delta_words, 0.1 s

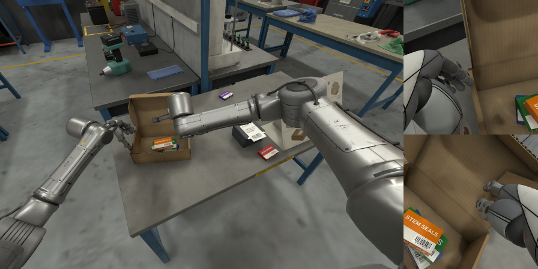R -113 552 561, 0 100 1, -27 -1 96, 39, tips 30 105 101, 29 155 104, 6 165 111, -19 156 105. L -324 608 557, 43 90 5, 22 -5 -97, 90, tips 10 2 134, 25 -104 136, 6 -105 135, -11 -106 131. Base. Head -8 46. Camera 702, 0 72 69, 100 0 0

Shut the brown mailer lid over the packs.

R right 3 down 1 near 38 tipaway 0 open 1t500500500i500501500m500501498r500500500 L right 1 down 6 tipaway 0 close 1t500498500i500499500m500500500r500500500 B500500500
